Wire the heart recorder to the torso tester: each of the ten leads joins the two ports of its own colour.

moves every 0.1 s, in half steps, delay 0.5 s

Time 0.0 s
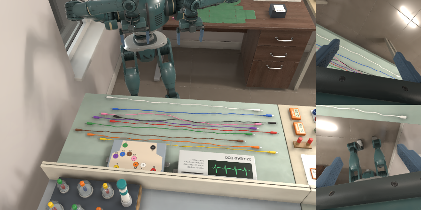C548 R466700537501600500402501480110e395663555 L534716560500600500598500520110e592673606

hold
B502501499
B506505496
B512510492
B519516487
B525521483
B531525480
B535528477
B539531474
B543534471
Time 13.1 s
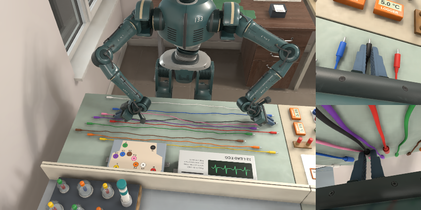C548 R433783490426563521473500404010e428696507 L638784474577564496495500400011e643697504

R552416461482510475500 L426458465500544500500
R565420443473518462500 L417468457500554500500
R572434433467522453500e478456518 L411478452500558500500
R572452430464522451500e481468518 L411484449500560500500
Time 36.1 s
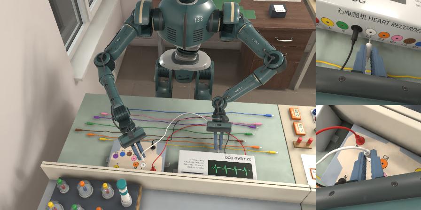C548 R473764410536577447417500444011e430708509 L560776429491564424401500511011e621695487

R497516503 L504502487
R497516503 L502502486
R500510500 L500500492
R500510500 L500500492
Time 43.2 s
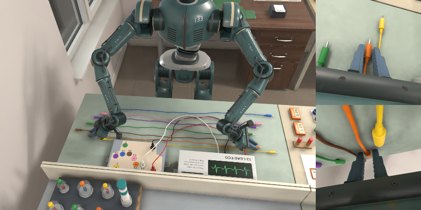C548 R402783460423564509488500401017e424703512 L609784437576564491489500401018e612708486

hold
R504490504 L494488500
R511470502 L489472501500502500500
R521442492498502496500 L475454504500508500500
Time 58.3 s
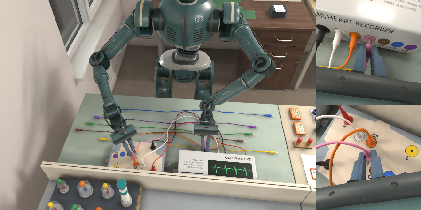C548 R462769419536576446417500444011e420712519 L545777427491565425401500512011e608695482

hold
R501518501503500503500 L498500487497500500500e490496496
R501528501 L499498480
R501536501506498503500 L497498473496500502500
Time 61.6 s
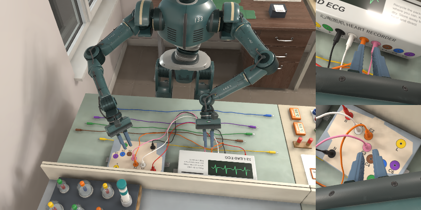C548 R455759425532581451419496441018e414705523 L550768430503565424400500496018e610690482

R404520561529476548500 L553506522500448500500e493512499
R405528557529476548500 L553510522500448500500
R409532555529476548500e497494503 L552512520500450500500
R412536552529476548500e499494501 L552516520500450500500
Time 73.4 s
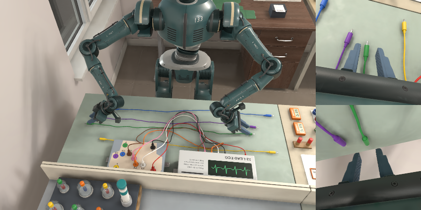C548 R400776478425566508490499401031e408702530 L603777457576564492489500401031e620705489

R485522502500502500500 L513520498500494500500
R487528502 L510528498
R497528500 L504528498
R500522500 L500522500
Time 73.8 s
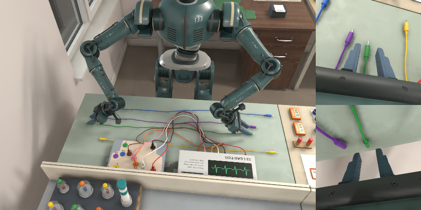C548 R400777478424564508490500401031e409703529 L603777458576564492490500401031e620706489

R500512500 L500512500
hold
R500506500501500499500 L500504500
R500506500501500499482 L500504500500500500482
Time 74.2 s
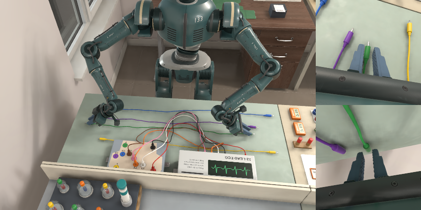C548 R398781479424564508489500401018e409705529 L605781457576564495493500400018e620707490

hold
hold
hold
hold
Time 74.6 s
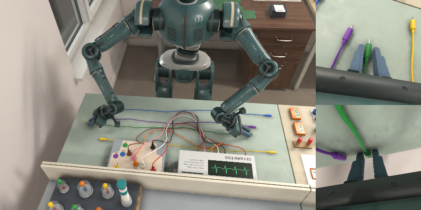C548 R398783479424564508489500401018e410706528 L605784457577564494493500400018e619709490

hold
R504488501 L494490500
R508470500e494480497 L489476501501502501500
R518440492499502499500 L481460497500510500500
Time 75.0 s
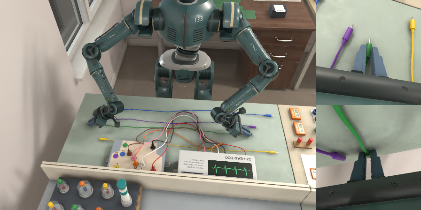C548 R398783478424564508489500401010e410706528 L605784457577564494493500400010e619709490

R528422487497504494500 L476454491500522500500
R543410477488510481500 L471458484500538500500
R557410468480518466500 L469466480500548500500
R565422459475522456500 L469478477500552500500
R567438456472524453500 L471484476501552499500e510472498
R564454453471524452500 L472490474501552499500e511472499
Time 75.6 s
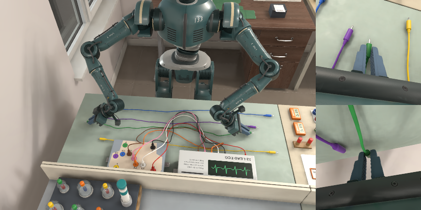C548 R400777478424565509489500401010e409702528 L602779457576564492490500401010e619707489

R563466452469524450500 L470494473500552500500e514474502
R561476451469524450500 L470498473500552500500
R561484451471524452500 L472500474500552500500
R560492449471524452500 L472502472500552500500
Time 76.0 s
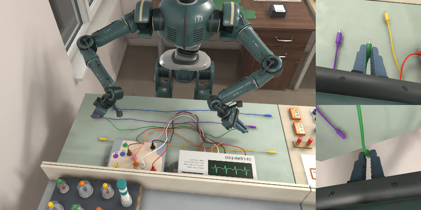C548 R411759472441580507477491403010e406695530 L596772453570564469460500409010e621702489

R560496449471524452500 L470504470500552500500
R557504449469524450500e494514516 L472506469500554500500
R556512451469522450500e494516516 L473510467500554500500e534498523
R553522451469522450500 L473512464501552501500e532504524
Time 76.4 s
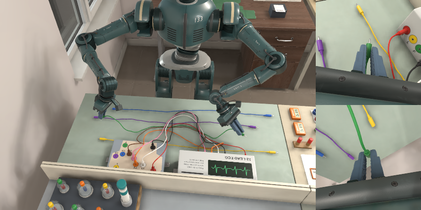C548 R424751462472596495456482412010e405693531 L590771448554564445429500430010e624696489

R553532451471522452500 L471514460501550501500e526508521
R543544456474522457500 L474516457500546500500e522506517
R535552464479518464500 L480518460500540500500e512508511
R524550476485512475500 L487512461500528500500
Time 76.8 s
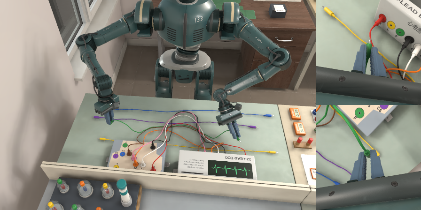C548 R438750449508596473433485427010e404697534 L583772441526564428406500466010e630693493

R515542487491506486500 L491510468500516500500
R505526494 L495506482
hold
hold
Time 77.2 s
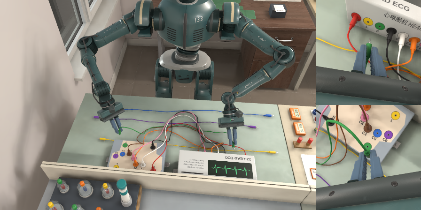C548 R447756441529584455421495440009e405702536 L578774434503564424400500497010e634694495

hold
R497510503 L498500490
R497518506499500499500 L498498482500502500500
R499518504 L498498482
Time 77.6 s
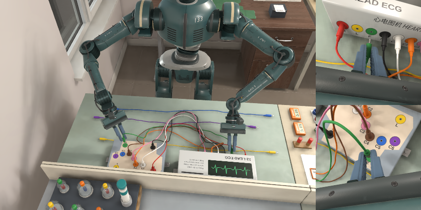C548 R450765437536576447417500445010e406708536 L576776428492564424401501511010e633695495

R499510501 L498498487
R500508500 L498500490
R500510500 L499500489
R500514500 L498500487
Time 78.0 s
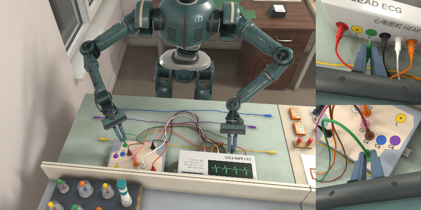C548 R450766437536577447417500444010e406708536 L576776426492564424401500511010e633695495

R500514500 L498498487499500501500
R500518500 L498498487
R500522500 L498498487
hold
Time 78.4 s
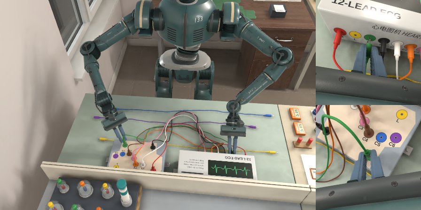C548 R450768438536576446417500444010e406709537 L575776424491564424401500512010e632695494

hold
hold
R500508500
R500496500
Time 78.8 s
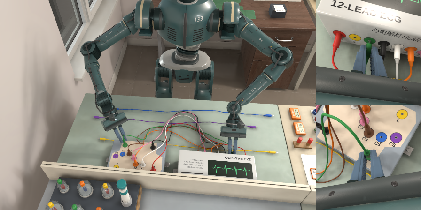C548 R450769438537575445417500445010e407710537 L575776422491564424401500511010e631695493

R501492496506500505500
R503490494506500505500 L500498494
R503498494504500504500
R499506499504500501500
R499510499
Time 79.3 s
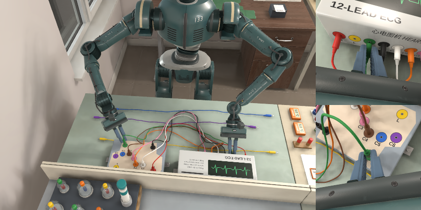C548 R450769438537575445417500445010e406710537 L575776422491564424401500511010e631695493

R500512500
R500514500
R500516500
R499516501
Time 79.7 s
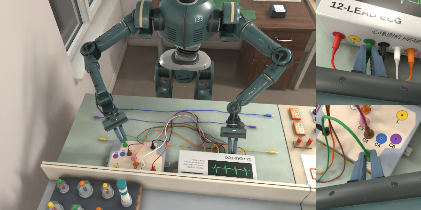C548 R450768437534578448417500445010e407709535 L575776422491564424401500511010e631695493

R499514501501500501500
hold
hold
hold
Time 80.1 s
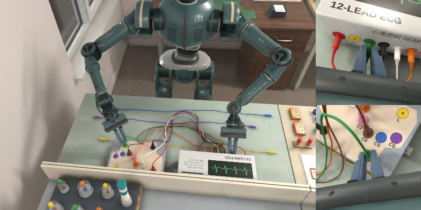C548 R450770437535578448417500444010e408710534 L575776422491564424401500511010e631695493

R499520501504500501500 L498498487497500500500
R499530501506500503500 L498496479494500500500
R499538501507500504500 L496496472
R499546501509500505500 L496496466494500500500
R499542501 L496494469494500500500
hold
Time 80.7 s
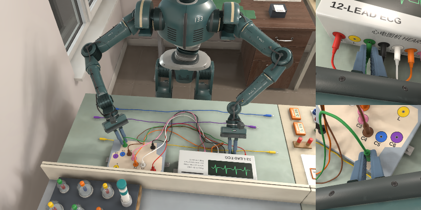C548 R450771437534578448417500445010e408710534 L575776422491564424401500511010e631695493

R499534501506498503500 L498496479
R499524501504498501500 L498496485497500500500
R499514501504500501500 L500498492499500499500
R500506500503500500510 L498498496500500500510
